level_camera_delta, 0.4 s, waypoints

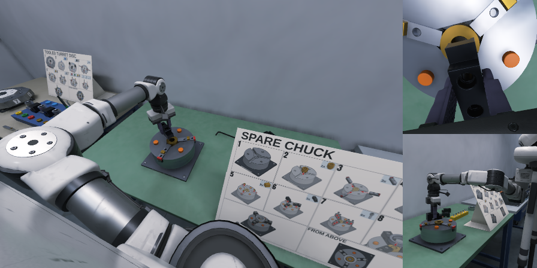R -175 445 489, 0 100 0, -78 0 -63, 32. Base. Camera 612, 0 70 72, 100 0 0

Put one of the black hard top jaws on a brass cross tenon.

R501497499500500500469 B526531500
